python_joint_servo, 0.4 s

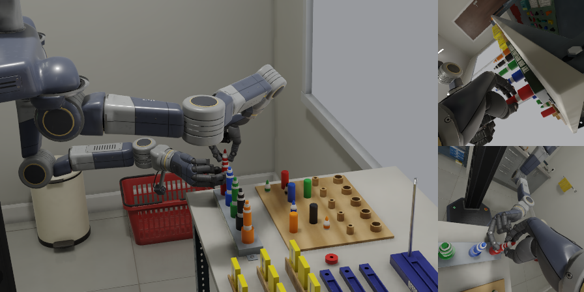R joints 22 85 -88 52 120 -99 -105, 510 -107 123, 0 0 -100, -73 68 0, 12, tips 15 34 124, 24 61 125, 7 60 126, -10 40 66, -21 39 60. L joints -72 6 50 88 79 -35 -172, 501 -105 71, 93 -35 -5, 35 94 0, 13, tips 15 -31 124, 23 -59 125, 6 -59 126, -10 -42 56, -22 -42 51. Torso joints 595. Base. Camera -191 -1640 905, 37 83 -41, 91 -42 -4
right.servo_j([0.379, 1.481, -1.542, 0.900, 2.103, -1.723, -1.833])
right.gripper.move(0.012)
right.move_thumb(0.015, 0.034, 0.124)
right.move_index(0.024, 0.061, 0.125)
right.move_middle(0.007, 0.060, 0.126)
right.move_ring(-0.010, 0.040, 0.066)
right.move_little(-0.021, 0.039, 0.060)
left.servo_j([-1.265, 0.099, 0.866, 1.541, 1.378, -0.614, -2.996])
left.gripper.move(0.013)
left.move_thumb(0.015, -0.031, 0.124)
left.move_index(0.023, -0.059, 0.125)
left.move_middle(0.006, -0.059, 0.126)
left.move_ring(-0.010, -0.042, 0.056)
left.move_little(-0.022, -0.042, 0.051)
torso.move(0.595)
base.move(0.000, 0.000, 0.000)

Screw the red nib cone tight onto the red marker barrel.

right.servo_j([0.482, 1.474, -1.540, 1.028, 2.111, -1.576, -1.620])
right.gripper.move(0.000)
right.move_thumb(0.016, 0.043, 0.122)
right.move_index(0.023, 0.057, 0.124)
right.move_middle(0.006, 0.054, 0.123)
right.move_ring(-0.010, 0.040, 0.064)
right.move_little(-0.021, 0.040, 0.059)
left.servo_j([-1.266, 0.097, 0.866, 1.545, 1.376, -0.613, -2.991])
left.gripper.move(0.000)
left.move_thumb(0.016, -0.048, 0.119)
left.move_index(0.022, -0.047, 0.121)
left.move_middle(0.006, -0.050, 0.122)
left.move_ring(-0.010, -0.043, 0.056)
left.move_little(-0.021, -0.041, 0.052)
